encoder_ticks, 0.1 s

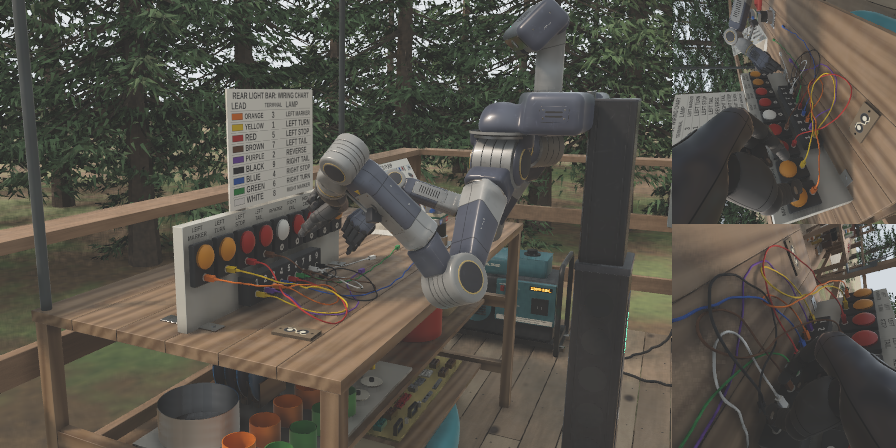R joints 33 41 -45 79 62 -75 -90, 580 -123 102, 50 4 -87, -8 100 0, 13, tips 15 27 124, 15 67 125, 6 43 74, -10 40 66, -21 39 60. L joints 83 53 -30 91 95 -110 -108, 401 441 286, 71 0 -71, 1 100 0, 13, tips 15 -27 124, 15 -67 126, 6 -44 74, -10 -41 66, -21 -39 59. Torso joints 646. Base. Camera -224 1534 556, 45 -87 -20, -89 -46 0
2421,2513,1535,2949,2754,1191,1029,13,15,27,124,15,67,125,6,43,74,-10,40,66,-21,39,60,2990,2649,1709,3087,3133,791,818,13,15,-27,124,15,-67,126,6,-44,74,-10,-41,66,-21,-39,59,646,0,0,2048

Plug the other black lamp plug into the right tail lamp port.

2393,2491,1530,2913,2728,1254,1027,11,15,30,124,15,65,125,6,43,74,-10,40,66,-21,39,59,2989,2649,1709,3087,3133,791,818,13,15,-27,124,15,-67,126,6,-44,74,-10,-41,65,-21,-38,59,646,0,0,2048
